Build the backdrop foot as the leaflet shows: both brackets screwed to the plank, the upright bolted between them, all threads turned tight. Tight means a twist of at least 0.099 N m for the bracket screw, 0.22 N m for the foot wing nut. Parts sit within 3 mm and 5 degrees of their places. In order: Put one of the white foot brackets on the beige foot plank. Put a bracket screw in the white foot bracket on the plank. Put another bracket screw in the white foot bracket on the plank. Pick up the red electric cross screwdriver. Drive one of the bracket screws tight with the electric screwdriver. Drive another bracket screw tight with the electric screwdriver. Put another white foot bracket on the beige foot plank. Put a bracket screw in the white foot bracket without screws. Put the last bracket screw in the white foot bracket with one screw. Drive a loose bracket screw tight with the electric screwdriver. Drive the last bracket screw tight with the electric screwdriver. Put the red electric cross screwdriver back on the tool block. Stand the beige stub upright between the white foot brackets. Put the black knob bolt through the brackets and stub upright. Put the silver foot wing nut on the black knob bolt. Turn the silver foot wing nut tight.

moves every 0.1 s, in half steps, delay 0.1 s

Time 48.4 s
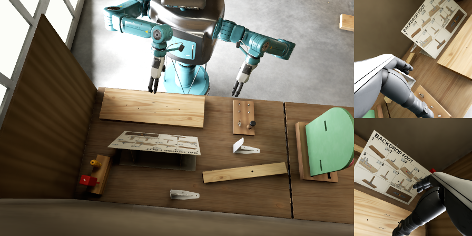C570 R478739380500600500464500407096t515488623i521606624m504606625e428711443 L574756385500600500536500593096t515512623i521394624m504394625e635751433

hold
L500500500500510500500
L500500500500524500500
L500500500500532500500
L500500500500536500500
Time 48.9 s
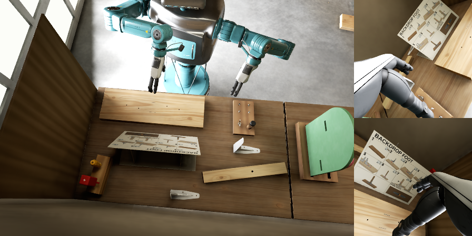C570 R478739380500600500464500407096t515488623i521606624m504606625e428711443 L574756385500600500546500589096t515512623i521394624m504394625e636752434

L500500500500538500500
L500500500500540500500
L500500500500536500500
L500500500500530500500
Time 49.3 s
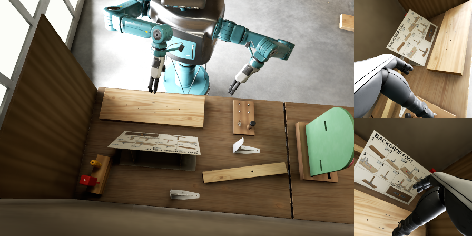C570 R478739380500600500464500407096t515488623i521606624m504606625e428711443 L574756385500600500569500572096t515512623i521394624m504394625e636753435

L500500500500520500500
hold
L500500500500502500500
hold
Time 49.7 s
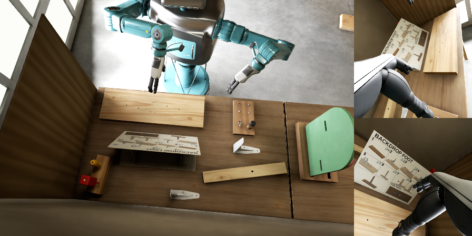C570 R478739380500600500464500407096t515488623i521606624m504606625e428711443 L574756385500600500578500563096t515512623i521394624m504394625e636753434

hold
B504499501
B515497502
B530495504
B543492506
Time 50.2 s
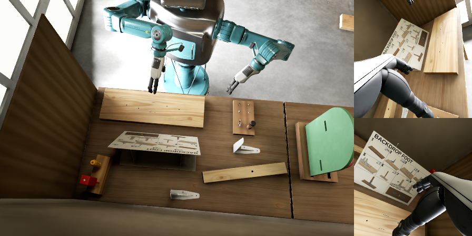C570 R478738378500600500465500406096t515488623i521606624m504606625e427711440 L574755384500600500577500563096t515512623i521394624m504394625e634753432

B552491507
B556490508
B555490508
B551491507
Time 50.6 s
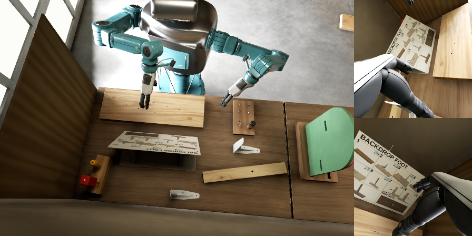C570 R469739358500600500467500406096t515488623i521606624m504606625e417711419 L564756366500600500576500565096t515512623i521394624m504394625e625753416

B542492506
B530494504
B516497502
hold
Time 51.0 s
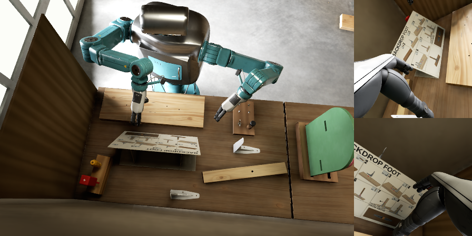C570 R461739339500600500468500405096t515488623i521606624m504606625e409711401 L557756349500600500575500566096t515512623i521394624m504394625e616753401

hold
hold
hold
hold
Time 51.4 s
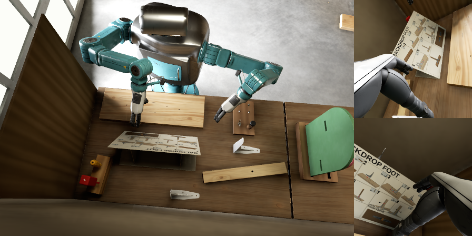C570 R461739339500600500468500405096t515488623i521606624m504606625e408711400 L557756349500600500575500566096t515512623i521394624m504394625e616753401

hold
hold
B499503495
B497512481
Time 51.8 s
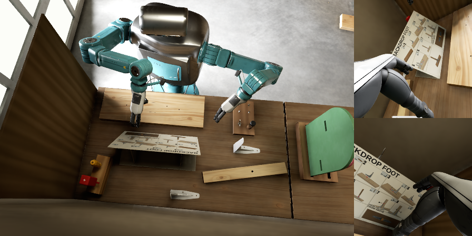C570 R461739339500600500468500405096t515488623i521606624m504606625e408711400 L556756349500600500575500566096t515512623i521394624m504394625e616753400

B496524464
B495532452
B494533451
B495527460
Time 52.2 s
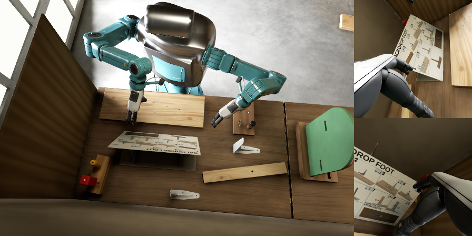C570 R457739342500600500456500410096t515488623i521606624m504606625e413711410 L553756339500600500583500556096t515512623i521394624m504394625e619753382

B497515476
hold
hold
hold
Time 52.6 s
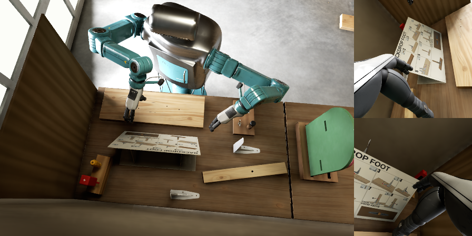C570 R456739344500600500452500412096t515488623i521606624m504606625e415711413 L552756336500600500585500552096t515512623i521394624m504394625e619753376

hold
hold
hold
hold
L501502470504492507500t500495501i500505501m500506500
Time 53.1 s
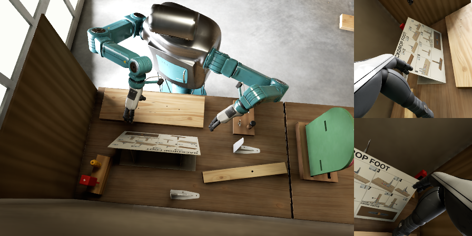C570 R456739344500600500452500412096t515488623i521606624m504606625e415711413 L552756336500600500585500552096t515512623i521394624m504394625e619753377

L500504438509482514500t500489501i500511501m500511500
L500506418510476518500t500489501i500512501m500512500
L498508411511472520500t500487500i500512500m500512500
L500508407511470520500t500488500i500511500m500512500
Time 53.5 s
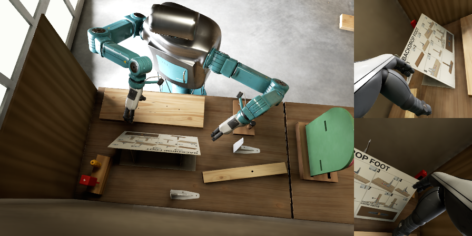C570 R456739344500600500452500412096t515488623i521606624m504606625e415711413 L551756323489599506577505563081t515501624i521406626m504405625e618752375

L500508407510470521500t500488500i500511500m500512500
L500508407510472521500t500487500i500511500m500512500
L500508407510472521500t500488500i500511500m500512500
L500508407510470521500t500494500i500506500m500507500
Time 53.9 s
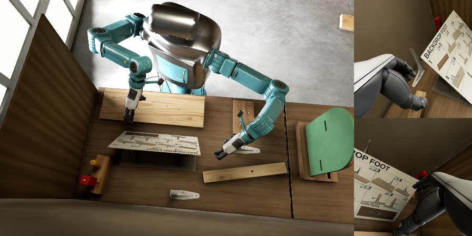C570 R456739344500600500452500412096t515488623i521606624m504606625e415711413 L550758304473596511561509579052t515487624i521420626m504419625e615747371

L498506411510470521500t500494499i500505499m500503499
L500506426509476517500t500501500i500503500m500502500
L500506446506484511500t500497500i500503500m500503500
L498504470503490506500t500492499i500506499m500504500
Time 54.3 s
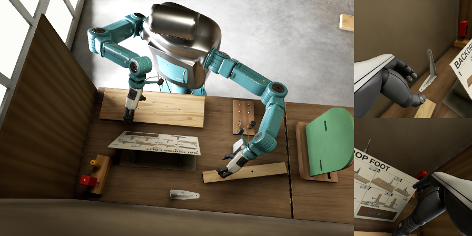C570 R456739344500600500452500412096t515488623i521606624m504606625e415711413 L550759286458590512544509589040t515481624i521426625m504425625e610741365

L499500490500496503500t500499500i500501500m500501500
Lt500494499i500504499m500502499
Lt500502501i500498501m500500501
hold
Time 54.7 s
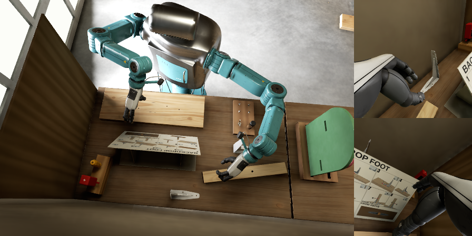C570 R456739344500600500452500412096t515488623i521606624m504606625e415711413 L549759284456589511542509590032t515476624i521430625m504428625e609740363

Lm500499501
L503500500500498500500i500499500
L506500500
L510498499500496500500
L511498497500496500500
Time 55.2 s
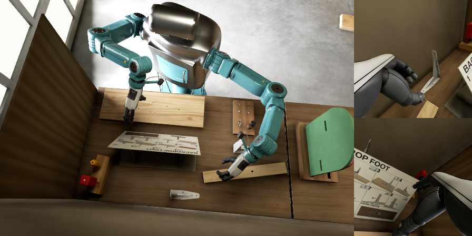C570 R456739344500600500452500412096t515488623i521606624m504606625e415711413 L550759284456589511541509591036t515478625i521428625m504427626e609741363

L513498499500494500500
L516498499501494501500
L517498497501492501500
Re501500499 L520500497500490503500e507496510
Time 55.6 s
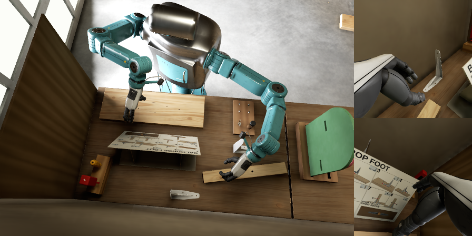C570 R456739344500600500452500412096t515488623i521606624m504606625e415711413 L553759284455589509537509593036t515478625i521428625m504427626e610741364

L520500497500490503500e509498511
L523498497501490504500e507502513
L523504497503490503500e506502508
L523504497501490504500e507506513
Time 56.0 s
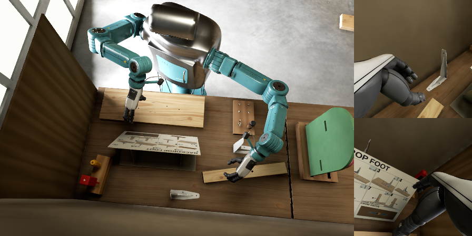C570 R456739344500600500452500412096t515488623i521606624m504606625e415711413 L558759283452587506529509595036t515478625i521428625m504427626e612741367

L523506497503488506500e507508513
L520506497504488507500e506508508
L517508497504488507500e503508508
L516510496504490507500e506512506
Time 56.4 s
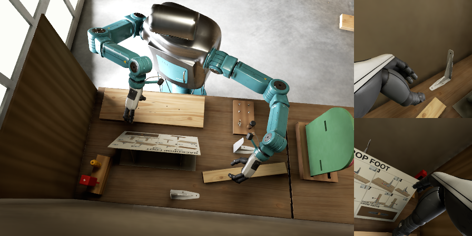C570 R456739344500600500452500412096t515488623i521606624m504606625e415711413 L562760282448585504520508598036t515478625i521428625m504427626e614743369

L513512496504490507500e504516504
L510514496504490507500e503518503
L504512496503492508500e501514501
L499512496503492508500
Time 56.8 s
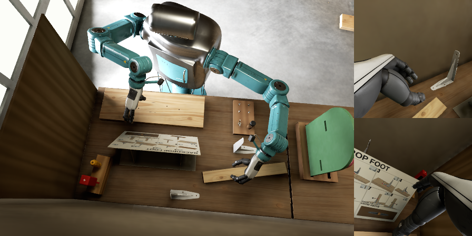C570 R456739344500600500452500412096t515488623i521606624m504606625e415711413 L564762281443582503513506599036t515478625i521428625m504427626e615746370

L493512493504492510500
L490512493506494508500e499510496
L487510493504496507500e499492496
L482510493504496507500
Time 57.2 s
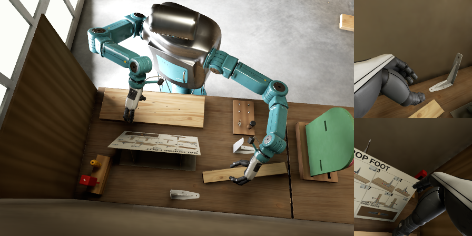C570 R456739344500600500452500412096t515488623i521606624m504606625e415711413 L563765280437578502508503600036t515478625i521428625m504427626e615748370

Re499496504 L479504493503496508500e493524487
L476508493504498507500e493514487
L472508489504498507500e490514484
L463506489504496510500e489508483
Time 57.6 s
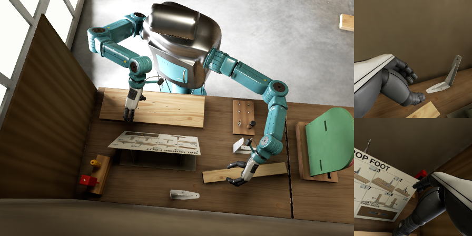C570 R456739344500600500452500412096t515488623i521606624m504606625e415711413 L559766278435576503506501600036t515478625i521428625m504427626e614747369

L458502489504498510500
L455502489504498510500
L458500489
L470494493
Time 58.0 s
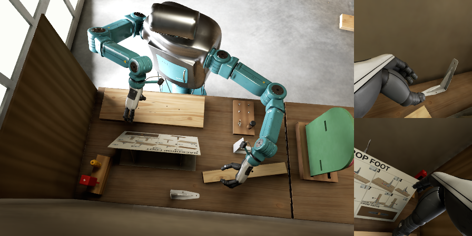C570 R456739344500600500452500412096t515488623i521606624m504606625e415711413 L551766276431572504505499600036t515478625i521428625m504427626e611747365

L477490497
L479492496
L480492494
L482492496
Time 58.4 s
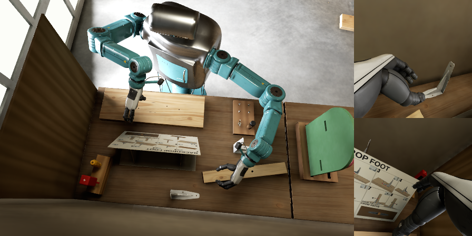C570 R456739344500600500452500412096t515488623i521606624m504606625e415711413 L546764276431572504505499600036t515478625i521428625m504427626e610746363

L486492497
L489492497499500501500
L492492497
L493494499
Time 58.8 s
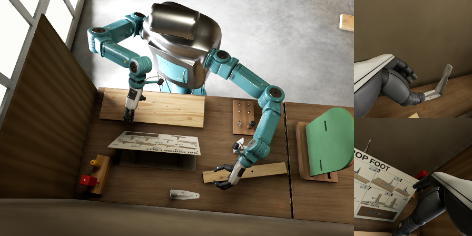C570 R456739344500600500452500412096t515488623i521606624m504606625e415711413 L543762275430572504505500600036t515478625i521428625m504427626e609746362

L493496499
hold
L497498500
hold
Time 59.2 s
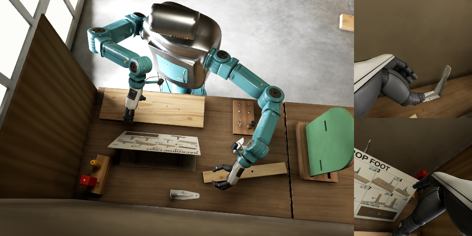C570 R456739344500600500452500412096t515488623i521606624m504606625e415711413 L542761275430572504505500600036t515478625i521428625m504427626e608745361

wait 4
L503500500
hold
L503500500
hold
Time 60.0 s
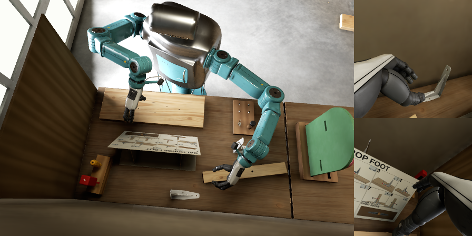C570 R456739344500600500452500412096t515488623i521606624m504606625e415711413 L542761275430572504505500600036t515478625i521428625m504427626e608745361

hold
L513500521499498499500
L526498545
L537496565
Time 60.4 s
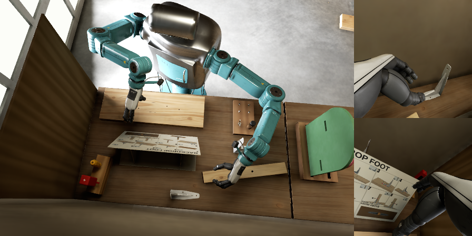C570 R456739344500600500452500412096t515488623i521606624m504606625e415711413 L545761279431572502504501600036t515478625i521428625m504427626e612746366

L540498571
Re499500499 L533500558e530528547
L521498538501500499500
L510498521
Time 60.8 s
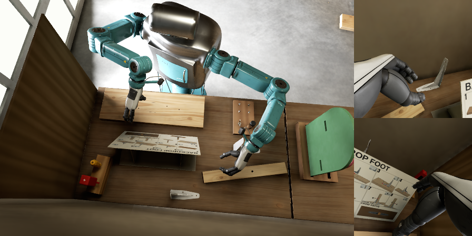C570 R456739344500600500452500412096t515488623i521606624m504606625e415711413 L552761290431572502503501600036t515478625i521428625m504427626e618750374

hold
hold
hold
hold
